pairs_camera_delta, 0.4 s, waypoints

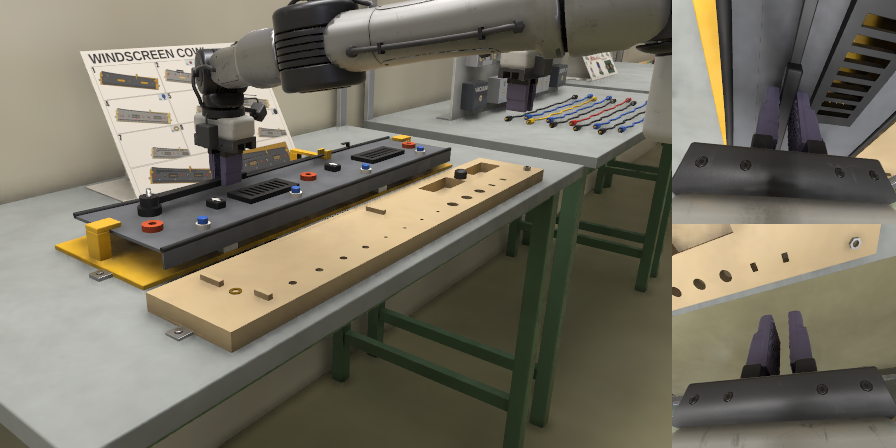R 349 -227 1193, -2 94 34, 69 -24 69, 13. L -186 -82 1069, -2 94 34, 79 22 -58, 13. Base. Camera 344, 2 -94 -34

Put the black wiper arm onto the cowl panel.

R: position x=+0 y=+0 z=+0 | L: position x=+0 y=+1 z=+1 rotation rx=+0.0 ry=-0.2 rz=+0.0 grip=+15
